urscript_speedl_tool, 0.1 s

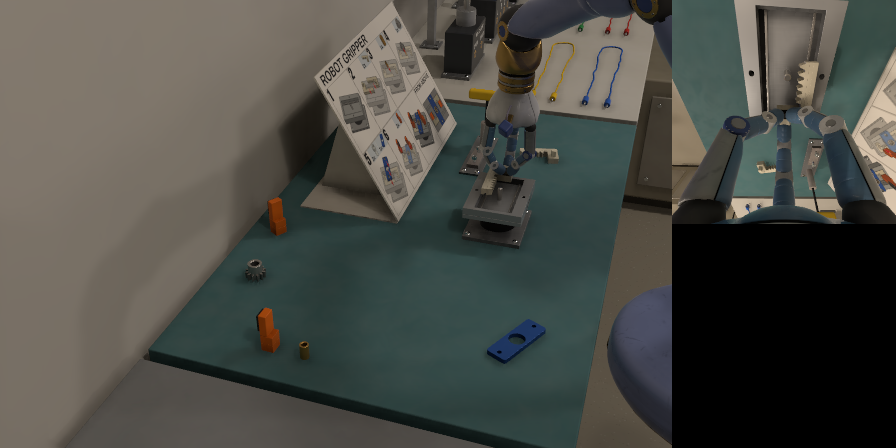R 276 718 1304, -1 100 1, -67 -1 74, 5, tips 0 -9 146, 10 6 146, -10 6 146. Camera 817, -2 54 84, 100 4 0

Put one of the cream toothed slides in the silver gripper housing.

speedl(in_tool([-0.001, 0.001, 0.023, 0.00, 0.00, 0.00]), a=5)
rq_move(255)
set_thumb([0.000, 0.000, 0.000])
set_index([0.000, 0.000, 0.000])
set_middle([0.000, 0.000, 0.000])
